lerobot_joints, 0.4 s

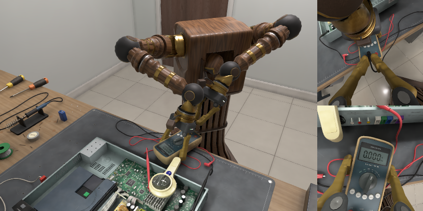R joints -61 137 -128 96 86 80 114, 531 -342 25, 18 -37 -91, -91 -42 -1, 88. L joints 119 -8 63 83 102 22 30, 476 -232 88, 32 -65 -69, -90 -43 0, 6. Torso joints 210. Camera 1121 -504 644, -80 16 -58, 22 97 -3
{"right_j1.pos": -60.7, "right_j2.pos": 137.5, "right_j3.pos": -127.9, "right_j4.pos": 96.1, "right_j5.pos": 85.9, "right_j6.pos": 79.8, "right_j7.pos": 114.4, "right_grip.pos": 88, "left_j1.pos": 119.4, "left_j2.pos": -7.7, "left_j3.pos": 62.5, "left_j4.pos": 83.1, "left_j5.pos": 101.6, "left_j6.pos": 22.2, "left_j7.pos": 29.8, "left_grip.pos": 6, "t1.pos": 210.4}

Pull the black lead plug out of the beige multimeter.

{"right_j1.pos": -61.5, "right_j2.pos": 137.7, "right_j3.pos": -128.5, "right_j4.pos": 96.2, "right_j5.pos": 85.1, "right_j6.pos": 79.1, "right_j7.pos": 115.4, "right_grip.pos": 79, "left_j1.pos": 114.4, "left_j2.pos": -3.4, "left_j3.pos": 63.6, "left_j4.pos": 79.1, "left_j5.pos": 102.2, "left_j6.pos": 21.7, "left_j7.pos": 22.2, "left_grip.pos": 0, "t1.pos": 210.1}
